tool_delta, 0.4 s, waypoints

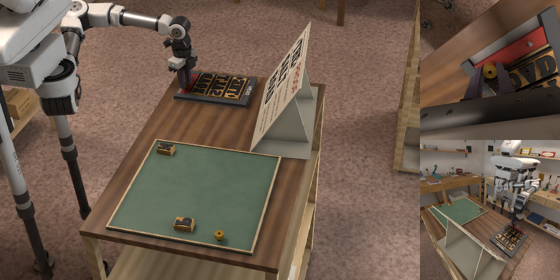R -146 1180 1861, 1 100 1, 58 -1 81, 24. Base. Camera 1226, -3 61 79, 100 5 0

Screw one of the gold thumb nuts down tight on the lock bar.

R500500500500501522490 B500500500
